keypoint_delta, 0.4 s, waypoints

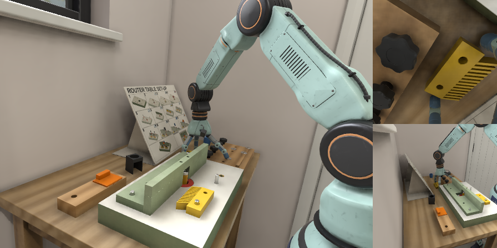R 82 321 828, 9 100 -4, -91 10 41, 142, tips 0 -112 126, 60 35 146, -59 35 146. Base. Camera 312, 2 23 97, 99 -10 0

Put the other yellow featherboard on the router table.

R500500500481501508519497491i476486501m524486501
